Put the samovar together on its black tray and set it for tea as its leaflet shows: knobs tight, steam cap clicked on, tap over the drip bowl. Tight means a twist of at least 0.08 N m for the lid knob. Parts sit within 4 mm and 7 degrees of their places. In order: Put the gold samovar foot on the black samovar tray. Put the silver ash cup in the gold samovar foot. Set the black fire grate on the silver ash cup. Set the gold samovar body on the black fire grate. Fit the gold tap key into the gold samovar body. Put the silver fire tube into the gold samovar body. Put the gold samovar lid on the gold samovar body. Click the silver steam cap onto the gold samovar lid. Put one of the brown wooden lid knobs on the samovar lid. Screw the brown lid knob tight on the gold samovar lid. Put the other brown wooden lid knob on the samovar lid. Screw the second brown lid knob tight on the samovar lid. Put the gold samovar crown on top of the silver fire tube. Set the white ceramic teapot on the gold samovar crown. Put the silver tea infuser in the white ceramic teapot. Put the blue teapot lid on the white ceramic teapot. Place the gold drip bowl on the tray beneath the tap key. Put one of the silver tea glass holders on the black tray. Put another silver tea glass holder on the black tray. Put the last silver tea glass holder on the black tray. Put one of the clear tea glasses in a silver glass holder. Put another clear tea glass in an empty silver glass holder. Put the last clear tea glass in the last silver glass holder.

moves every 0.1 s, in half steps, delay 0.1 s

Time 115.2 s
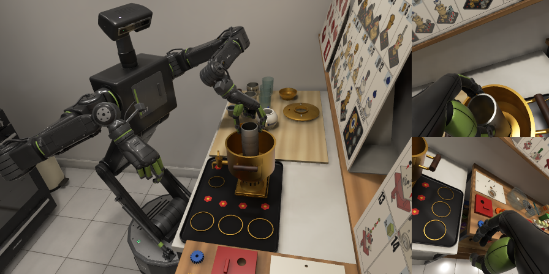C534 R443640416500600500581500442018t515530624i523563626m506563625r490540566l479539560e351613412 L520637461501597474400500499051t517486624i524421625m506421625r490457556l478458551e518588546

hold
hold
hold
L501496507
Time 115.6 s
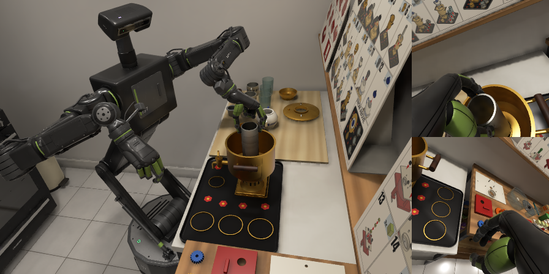C534 R443640416500600500581500442018t515530624i523563626m506563625r490540566l479539560e351613412 L521637461501597474400500499051t515486624i524421625m506420626r490457556l478458551e518588547

hold
hold
hold
L498498504
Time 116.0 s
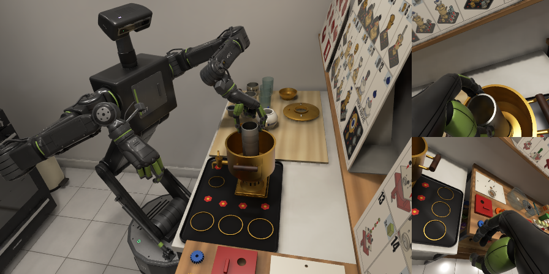C534 R443640416500600500581500442018t515530624i523563626m506563625r490540566l479539560e351613412 L521637462501597474400500499051t515486624i524421625m506420626r490457556l478458551e518588547

L498502504498500499500
L497506503497500501500
L497508503
L498508504
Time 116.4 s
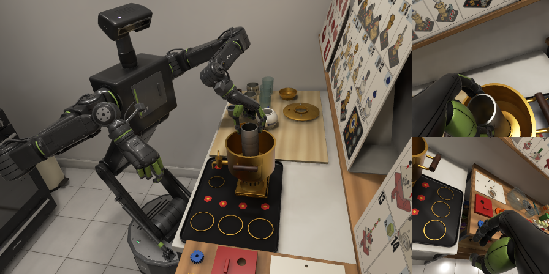C534 R443640416500600500581500442018t515530624i523563626m506563625r490540566l479539560e351613412 L520639461500596473400500499051t515486624i524421625m506420626r490457556l478458551e519589547

L498508504
L498508504t503478496
L498508504498500499500
L501508503
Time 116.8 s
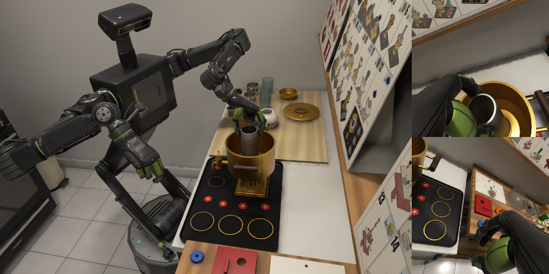C534 R443640416500600500581500442018t515530624i523563626m506563625r490540566l479539560e351613412 L520641461500596473400500499051t516486624i524421625m506421626r490457556l478458551e519590547

L501506503
L500506504
L498502504
hold
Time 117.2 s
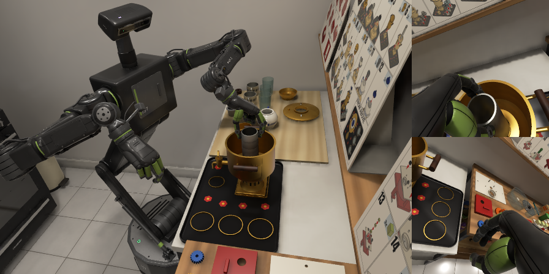C534 R443640416500600500581500442018t515530624i523563626m506563625r490540566l479539560e351613412 L520643461501596472400500499051t517486624i524421625m506421626r490457556l478458551e520591547

L498496504
hold
hold
Lt500478496
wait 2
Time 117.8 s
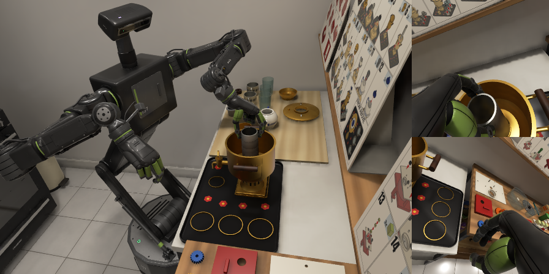C534 R443640416500600500581500442018t515530624i523563626m506563625r490540566l479539560e351613412 L520643461501596473400500499051t516486624i524421625m506421626r490457556l478458551e520591547

L501498503t500489499i499506500m500506499
Lt501500500i500500501m500501500
Lt501502500i500498500m500498500
Lt500504500i500496500m500496500
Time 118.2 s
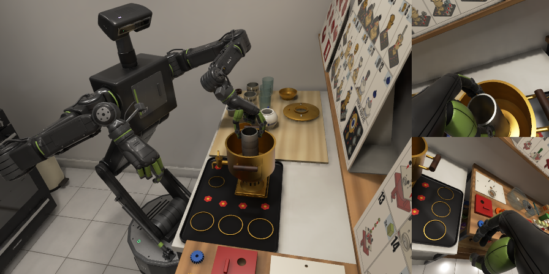C534 R443640416500600500581500442018t515530624i523563626m506563625r490540566l479539560e351613412 L520643461501596473400500499052t516487624i524420626m506420626r490457556l478458551e520591547

Lt500506500i500493499m500493500r500501502l500501501
L498498504t499505500i500495500r500500504l501503503
Lt499502500i500498500m500497500r500501504l500502504
Lr500503504l500500505
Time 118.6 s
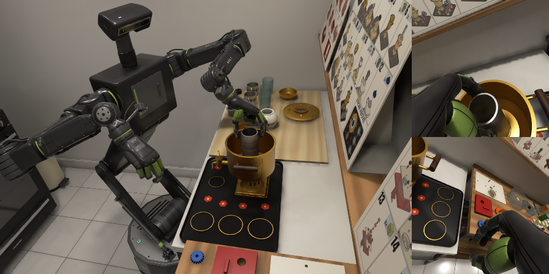C534 R443640416500600500581500442018t515530624i523563626m506563625r490540566l479539560e351613412 L520643461501596473400500499064t516493624i524413625m506414626r490458558l478459552e520591547

Lr500502504l500501505
Lr500502504l501501504
Lr500500502l501501503
Lr500500502
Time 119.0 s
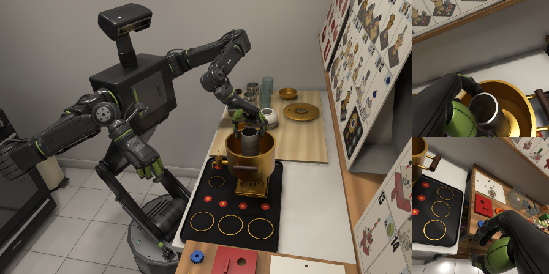C534 R443640416500600500581500442018t515530624i523563626m506563625r490540566l479539560e351613412 L520643461501596473400500499065t516493624i524414626m507413626r490460564l479461559e520591547

hold
Rt500499500i500502500 Lr500500502
Rt500490502i500512502m499492494
Rt500475502i498528502m499482476
Rt500465500i496535499m500483461
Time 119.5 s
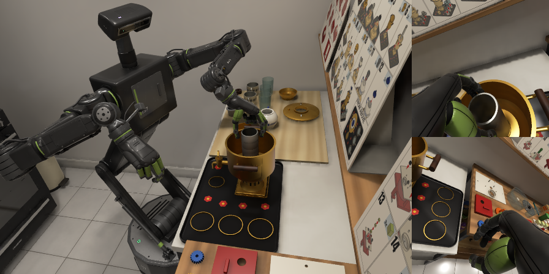C534 R443640416500600500581500442030t515520626i523577628m505553616r490540566l479539560e351613412 L520643461501596473400500499065t516493624i524414626m507413626r490460566l479461560e520591547

Rt500468497i493529496m501490463
Ri493515496m501499475
Rm500500489
Rm500500495
